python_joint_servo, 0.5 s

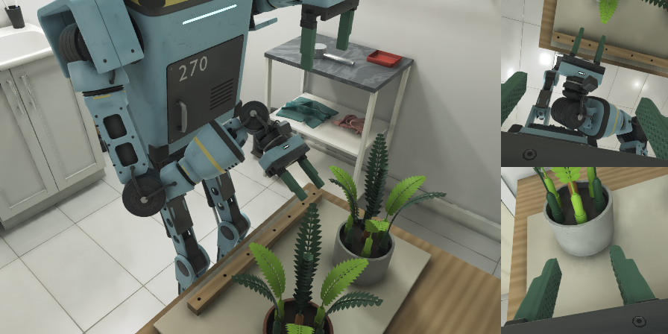R joints 30 9 -56 118 -31 -92 56, 443 -46 145, 86 -9 -51, -10 -99 1, 50. L joints 115 1 -68 72 99 -115 75, 431 -28 455, 0 0 -100, 0 -100 0, 110. Torso joints 508. Base. Camera 770 -639 730, -51 60 -62, 76 65 0
right.servo_j([0.524, 0.157, -0.983, 2.053, -0.535, -1.600, 0.976])
right.gripper.move(0.050)
left.servo_j([2.008, 0.022, -1.191, 1.249, 1.719, -2.010, 1.312])
left.gripper.move(0.110)
torso.move(0.508)
base.move(0.000, 0.000, 0.000)

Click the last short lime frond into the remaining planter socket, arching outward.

right.servo_j([0.511, 0.159, -1.014, 2.086, -0.557, -1.638, 0.983])
left.servo_j([2.004, 0.022, -1.192, 1.248, 1.718, -2.008, 1.310])
